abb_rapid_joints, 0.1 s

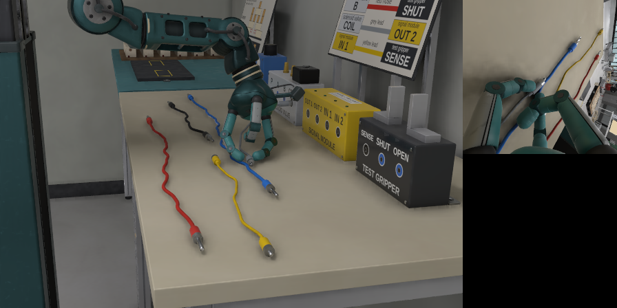R joints -8 -10 95 -22 -65 155, 324 -93 840, -19 -64 -75, -83 -30 47, 22, tips 0 -17 145, -19 -11 99, -16 9 151. Torso joints 811. Base. Camera 65 -1067 1145, 21 93 -29, 98 -22 1
MoveAbsJ [-7.9,-9.8,94.6,-22.3,-65.2,155.4], vmax, fine, tool0;
g_MoveTo 21.8;
Set_thumb [0.0,-17.3,145.1];
Set_index [-18.7,-10.8,99.0];
Set_middle [-16.3,9.4,151.2];
Set_torso [811.2];
Set_base [0.0,0.0,0.0];

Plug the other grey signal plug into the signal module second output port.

MoveAbsJ [-7.6,-9.8,93.7,-22.5,-63.7,155.7], vmax, fine, tool0;
g_MoveTo 22.8;
Set_thumb [0.0,-17.6,145.4];
Set_index [-18.5,-11.2,99.5];
Set_middle [-18.2,10.5,152.0];
